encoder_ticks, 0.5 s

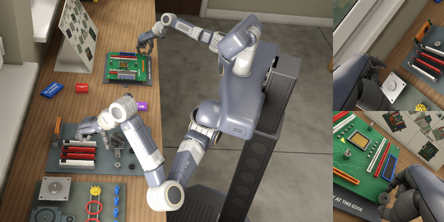R joints 62 79 -79 47 98 -61 -41, 597 -492 41, 0 0 -100, 94 33 0, 17, tips 15 24 124, 15 70 125, 6 43 74, -10 40 66, -21 39 60. L joints 80 84 -47 102 80 -98 15, 431 395 251, 1 1 -100, -100 0 -1, 72, tips 15 13 123, 15 -106 123, 6 -43 74, -10 -40 66, -21 -39 59. Torso joints 459. Base. Camera -51 1276 1293, 19 -73 -66, -93 -35 11
2758,2950,1150,2587,3167,1352,1577,17,15,24,124,15,70,125,6,43,74,-10,40,66,-21,39,60,2961,3001,1513,3211,2959,938,2218,72,15,13,123,15,-106,123,6,-43,74,-10,-40,66,-21,-39,59,459,0,0,2048

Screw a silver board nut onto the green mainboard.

2761,2950,1149,2594,3165,1353,1582,7,15,32,124,15,60,126,6,44,73,-10,40,66,-21,39,60,2961,3001,1513,3211,2960,938,2218,72,15,12,123,15,-106,124,6,-43,74,-10,-40,66,-21,-39,59,459,0,0,2048
